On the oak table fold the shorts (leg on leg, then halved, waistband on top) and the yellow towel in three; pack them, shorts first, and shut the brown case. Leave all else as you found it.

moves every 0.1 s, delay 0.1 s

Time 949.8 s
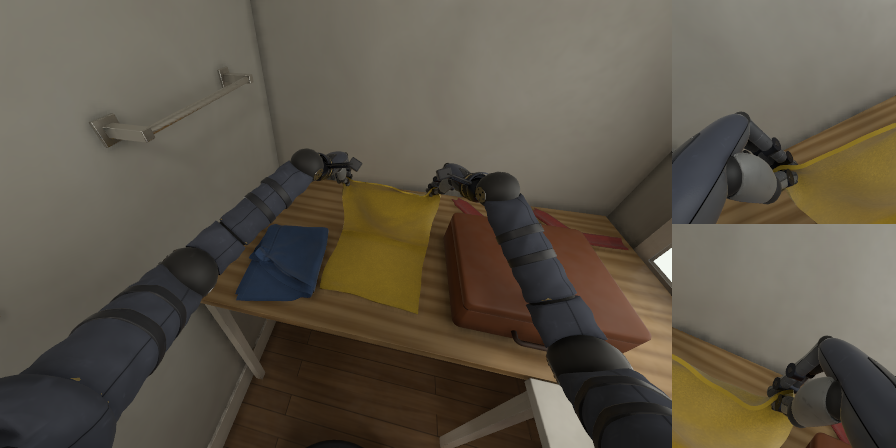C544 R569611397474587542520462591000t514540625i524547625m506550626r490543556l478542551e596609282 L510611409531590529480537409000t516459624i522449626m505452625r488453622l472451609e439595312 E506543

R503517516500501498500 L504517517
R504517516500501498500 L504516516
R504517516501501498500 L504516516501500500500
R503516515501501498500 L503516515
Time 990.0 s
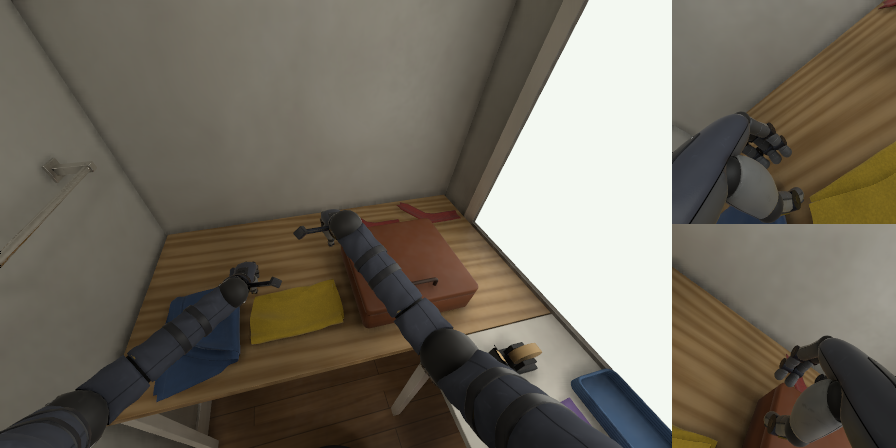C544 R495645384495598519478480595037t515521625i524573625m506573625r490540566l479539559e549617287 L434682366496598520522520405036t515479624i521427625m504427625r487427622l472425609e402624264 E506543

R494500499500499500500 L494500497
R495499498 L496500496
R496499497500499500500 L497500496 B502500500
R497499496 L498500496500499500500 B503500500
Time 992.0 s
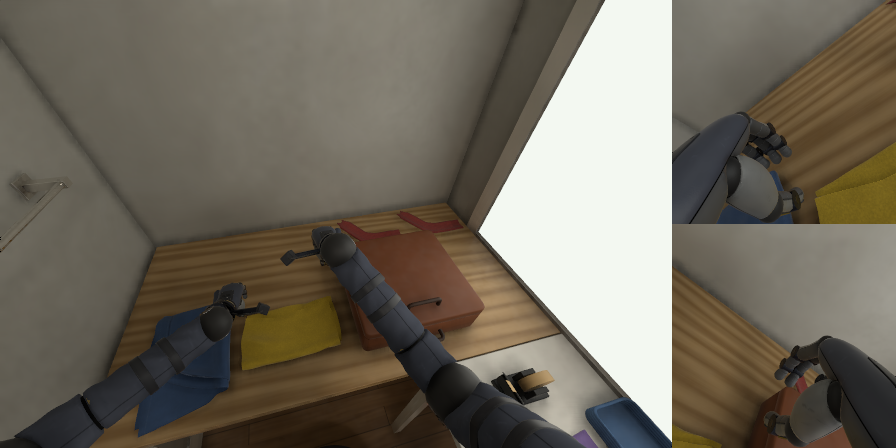C544 R491645364495598519476480595037t515521625i524573625m506573625r490540566l479539559e551627275 L430682345495598520524520405036t515479624i521427625m504427625r487427622l472425609e392621248 E506543

R498500484 L499500483 B517500500
R498500483 L498500483 B518500500
R498500483 L498500483 B518500500
R499500483 L499500483 B517500500
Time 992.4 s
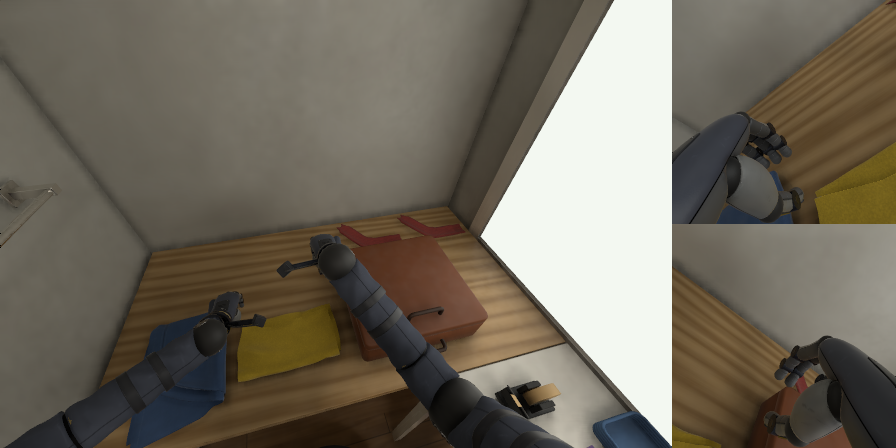C544 R490645356495598519476480595037t515521625i524573625m506573625r490540566l479539559e552630270 L429682338495598520524520405036t515479624i521427625m504427625r487427622l472425609e390619242 E506543

R499500483 L499500483e492493491 B517500500
R498500483 L498500483e492492491 B517500500
R498500483 L498500484 B517500500
R499500484 L498501484 B516500500
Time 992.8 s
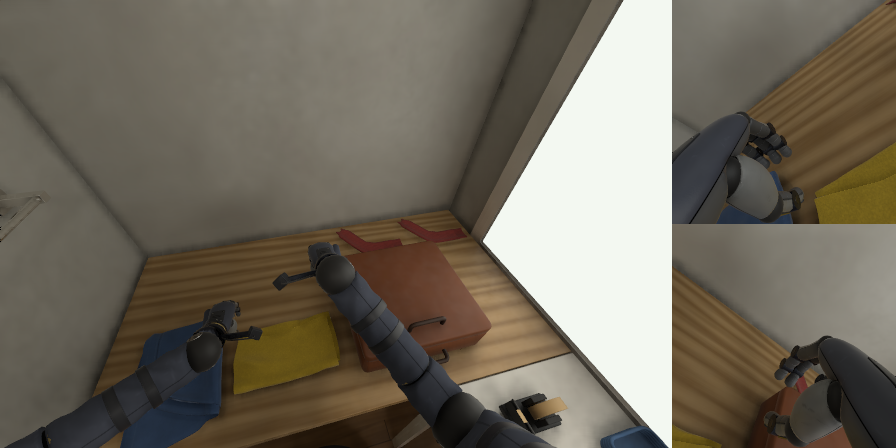C544 R489645349495598519476480595037t515521625i524573625m506573625r490540566l479539559e552633266 L429682330495598520524520405036t515479624i521427625m504427625r487427622l472425609e387617238 E506543

R499500485e504504493 L499500484 B516500500
R499500485 L499500485 B515500500
R499500485 L499500486 B515500500
R499500486 L499500486 B514500500
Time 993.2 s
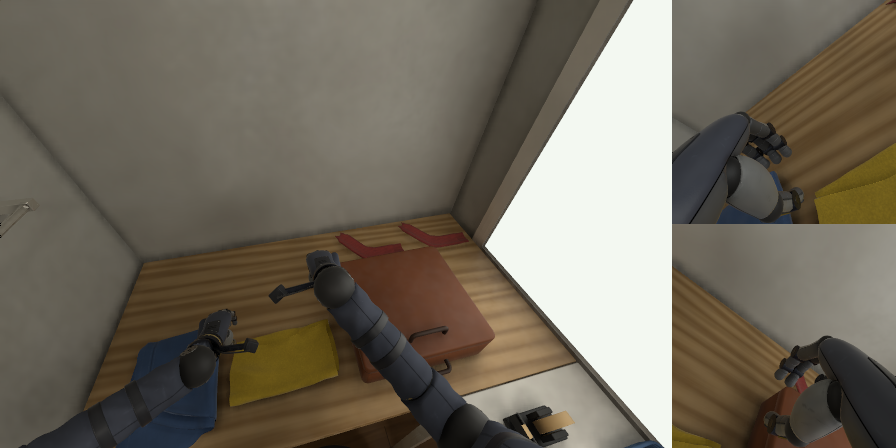C544 R489645343495598519476480595037t515521625i524573625m506573625r490540566l479539559e554635262 L428682324495598520524520405036t515479624i521427625m504427625r487427622l472425609e385614233 E506543

R498500487 L499500487 B513500500
R498500488 L499500488 B512500500
R499499489 L498500489 B511500500
R500500490 L499500490 B510500500
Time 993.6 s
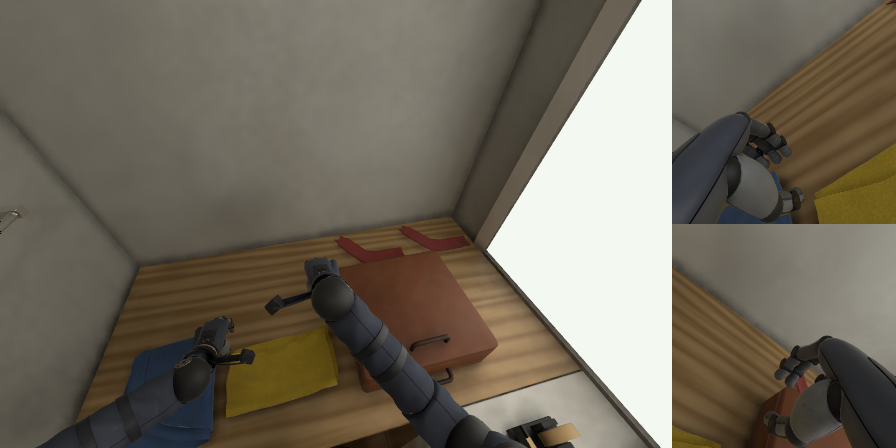C544 R488645338495598519476480595037t515521625i524573625m506573625r490540566l479539559e554636259 L428682319495598520524520405036t515479624i521427625m504427625r487427622l472425609e384613230 E506543

R500500491 L500500491 B509500501
R499500492 L500499492 B508500501
R499500493 L499500493 B507500500
R499500494 L499500494 B506500500
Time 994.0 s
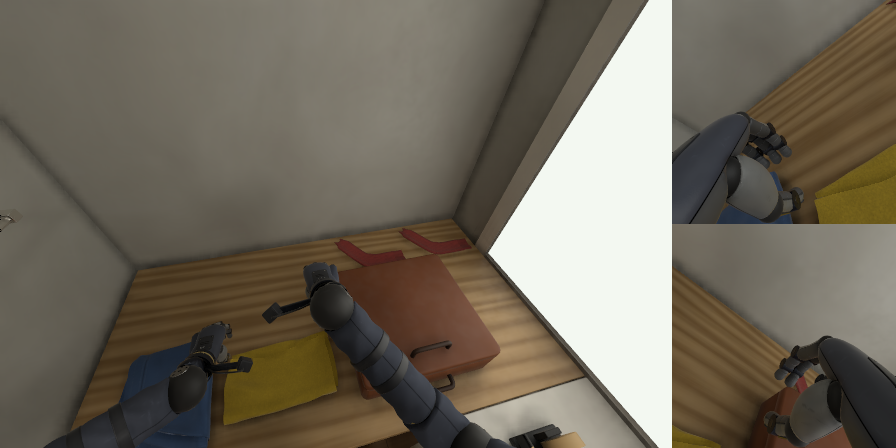C544 R488645334495598519476480595037t515521625i524573625m506573625r490540566l479539559e554637257 L427682315495598519524520405036t515479624i521427625m504427625r487427622l472425609e383611227 E506543

R500500496 L500500496 B504500500
R500500497 L500500497 B503500500
L500500497
hold
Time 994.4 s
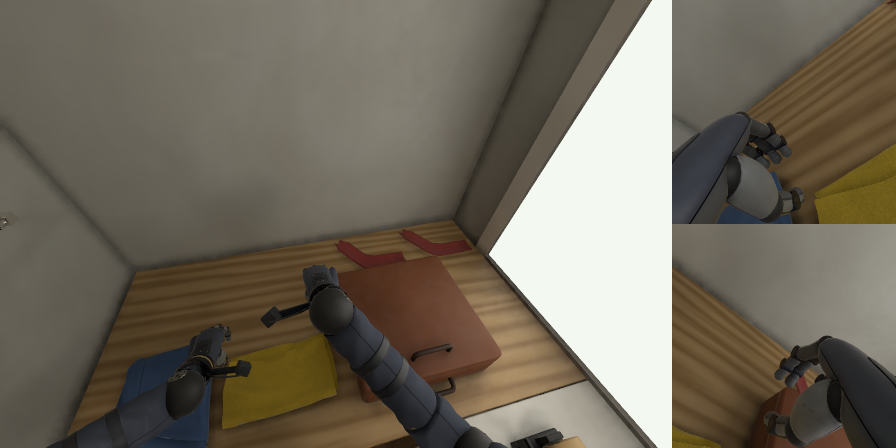C544 R488645333495598519476480595037t515521625i524573625m506573625r490540566l479539559e554637256 L427682314495598519524520405036t515479624i521427625m504427625r487427622l472425609e383611226 E506543

hold
hold
E498510
E491534
E483561
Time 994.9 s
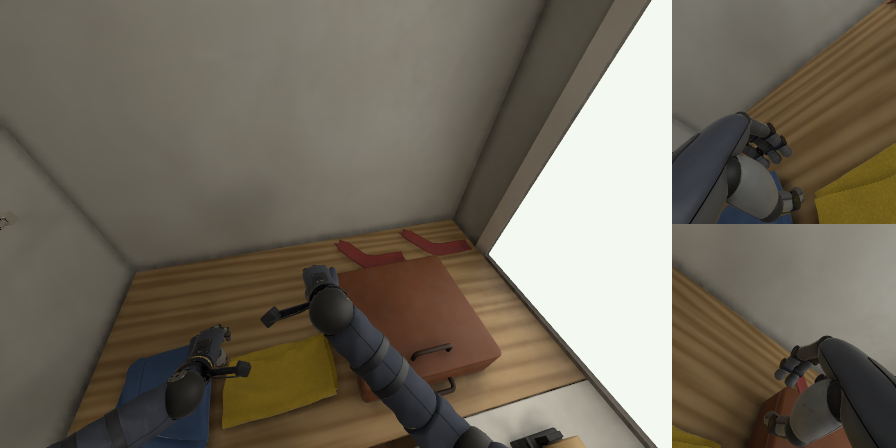C545 R487644333495598519476480595037t515521625i524573625m506573625r490540566l479539559e554637257 L427682314495598519525520405036t515479624i521427625m504427625r487427622l472425609e383610226 E505544

E478576
E480568
hold
hold
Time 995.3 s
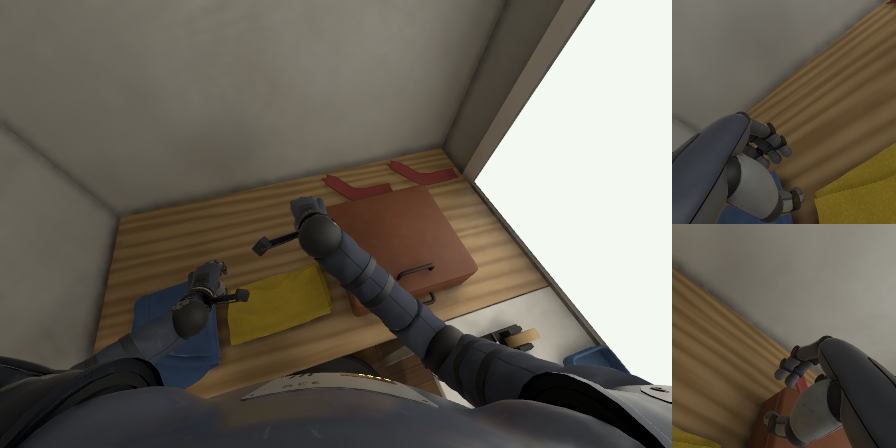C561 R479639334494598519468480593037t515521625i524573625m506573625r490540566l479539559e551631263 L420676310494598519532520407036t515479624i521427625m504427625r487427622l472425609e384604219 E501560

hold
hold
hold
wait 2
R504500498501500500500
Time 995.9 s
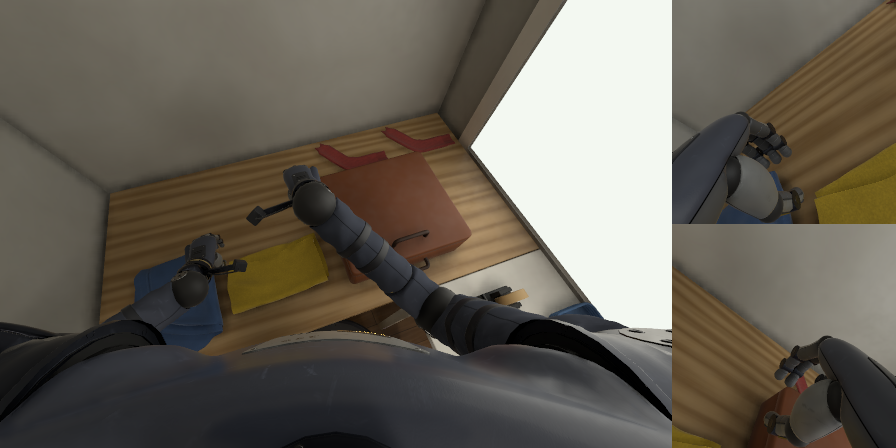C564 R477638334493598518467480592037t515521625i524573625m506573625r490540566l479539559e551630264 L419675309493598519533520408036t515479624i521427625m504427625r487427622l472425609e384604218 E500563

R509500496
R517500493503500501500e524502496
R525500490504500502500e537502497
R532501488505500502500e542502490
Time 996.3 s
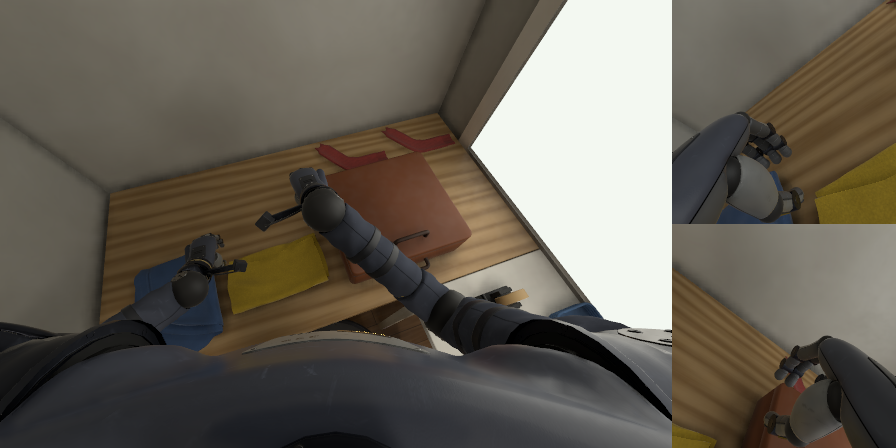C564 R484638332492597523467476591037t515521625i524573625m506573625r490540566l479539559e560631263 L419675309494598519533520408036t515479624i521427625m504427625r487427622l472425609e384604218 E500563

R535502486506500502500t500499500e542502481
R536501486506500502500
R535501486506500502500
R535502487506500502500
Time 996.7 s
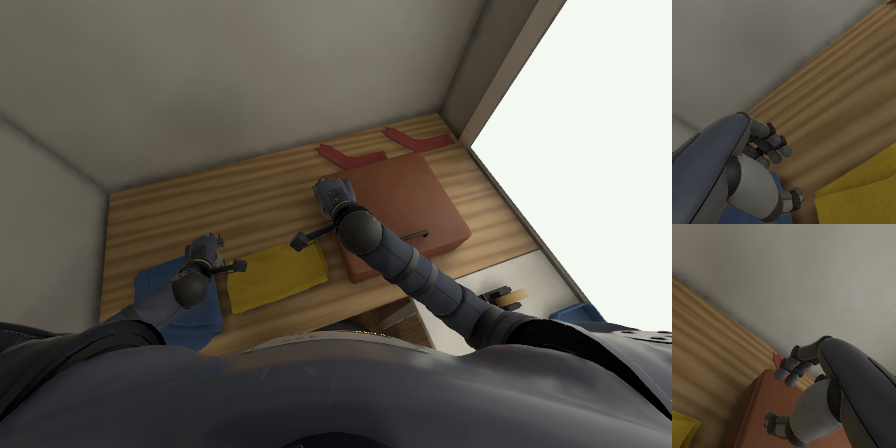C564 R499638326489594531468467589037t515521625i524573625m506573625r490540566l479539559e578631254 L419675309494598519533520408036t515479624i521427625m504427625r487427622l472425609e384604218 E500563

R535502487506500502500i500501500m500501500
R535502488506500502500
R535503488507500502500
R535503488507500503500e541481471
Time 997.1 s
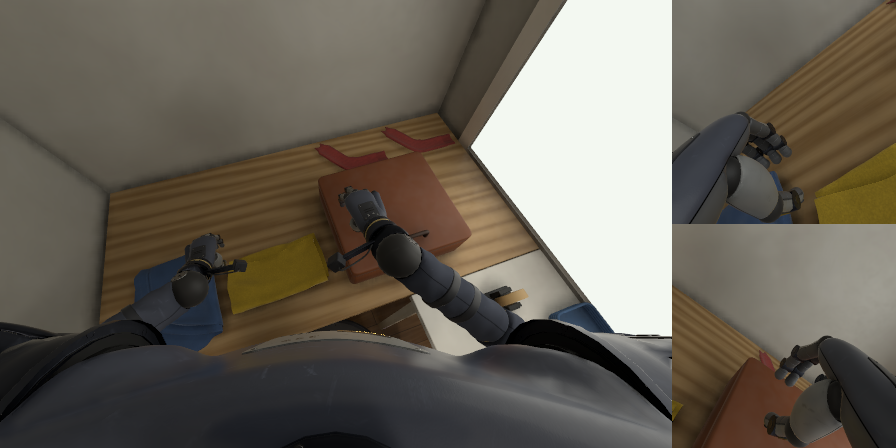C564 R514639322486591540469458585038t515521625i524574625m507574625r490540566l479539559e595626241 L419675309494598519533520408036t515479624i521427625m504427625r487427622l472425609e384604218 E500563

R534503488506500503500t500499500e539478472
R533503489506500502500e534476471
R533504489507500502500i500501500m500501500e530475468
R533506489508500502500e524475464
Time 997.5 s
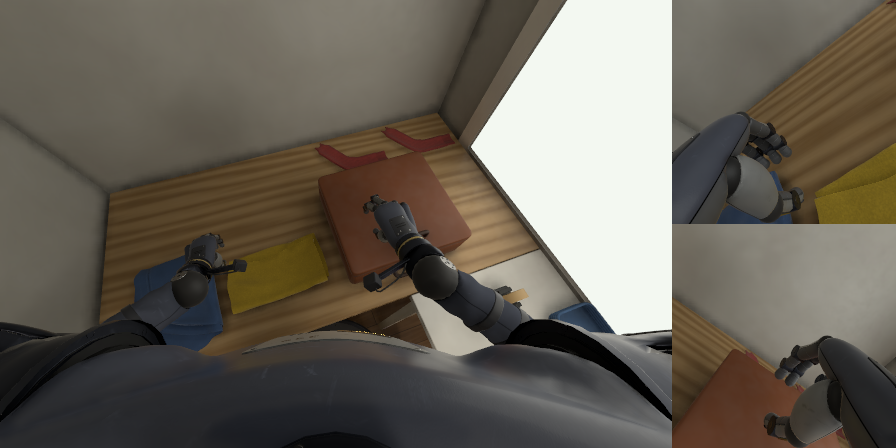C564 R528640317482586548471449581039t514520625i524574625m507574625r490540566l479539559e611616229 L419675309493598519533520408036t515479624i521427625m504427625r487427622l472425609e384604218 E500563

R533508489509501503500e515477459
R533511490510501503500e503482452
R531514490509500503500t501499500e486491446
R524513492507500503500e474499449
